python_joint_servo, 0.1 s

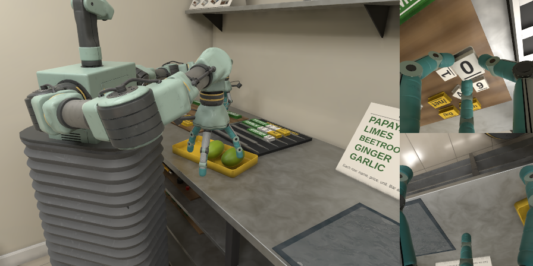R joints 99 31 -82 110 -120 122 128, 441 -110 188, 0 0 -100, 0 100 0, 142, tips 0 -82 147, 71 41 147, -71 41 147. L joints -25 84 38 76 -143 125 -97, 308 701 96, 0 1 -100, 82 -58 0, 38, tips 0 27 146, 24 -13 146, -23 -12 146. Torso joints 344. Base. Camera 606 -787 523, -26 90 -36, 96 28 0
right.servo_j([1.737, 0.542, -1.437, 1.922, -2.097, 2.135, 2.241])
right.gripper.move(0.142)
right.move_thumb(0.000, -0.082, 0.147)
right.move_index(0.071, 0.041, 0.147)
right.move_middle(-0.071, 0.041, 0.147)
left.servo_j([-0.440, 1.461, 0.663, 1.324, -2.498, 2.182, -1.700])
left.gripper.move(0.038)
left.move_thumb(0.000, 0.027, 0.146)
left.move_index(0.024, -0.013, 0.146)
left.move_middle(-0.023, -0.012, 0.146)
torso.move(0.344)
base.move(0.000, 0.000, 0.000)

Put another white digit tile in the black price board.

right.servo_j([1.737, 0.543, -1.434, 1.928, -2.097, 2.136, 2.246])
left.servo_j([-0.443, 1.455, 0.675, 1.327, -2.510, 2.191, -1.707])
left.gripper.move(0.023)
left.move_thumb(0.000, 0.021, 0.144)
left.move_index(0.013, -0.009, 0.142)
left.move_middle(-0.014, -0.008, 0.142)
base.move(0.022, -0.030, -0.117)
